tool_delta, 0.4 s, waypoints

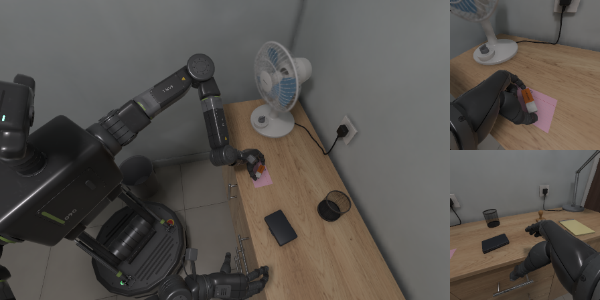R 62 745 106, 45 68 57, 89 -26 -38, 96, tips 15 -12 123, 21 106 124, 4 106 125, -13 107 122, -28 104 102. L 142 831 469, 45 86 -25, -49 0 -87, 46, tips 16 -3 125, 15 -83 126, 6 -45 63, -10 -42 56, -22 -41 51. Camera 845, 0 83 56, 100 0 0

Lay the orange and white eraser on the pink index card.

R500500500500500501500t500500500i500500500r500500500 L502500497500500500506t500502500i500490500m500501510r500502509l501502505
